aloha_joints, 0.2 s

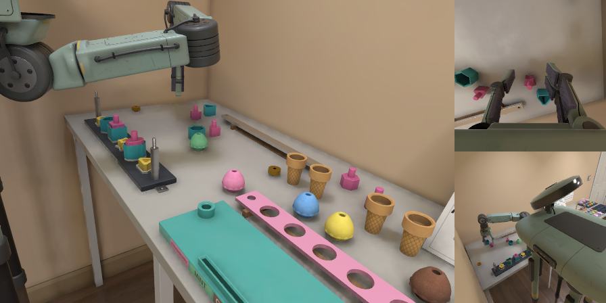R joints 23 99 -81 98 -79 98 -80, 683 226 110, -2 -1 -100, 42 91 -1, 58. Torso joints 618. Base. Camera 176 -767 370, 55 73 -41, 82 -57 6
[0.408, 1.733, -1.409, 1.703, -1.372, 1.718, -1.391, 0.49, 0.618, 0.000, 0.000, 0.000]

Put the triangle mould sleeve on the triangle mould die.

[0.335, 1.718, -1.437, 1.473, -1.440, 1.730, -1.843, 0.49, 0.618, 0.000, 0.000, 0.000]
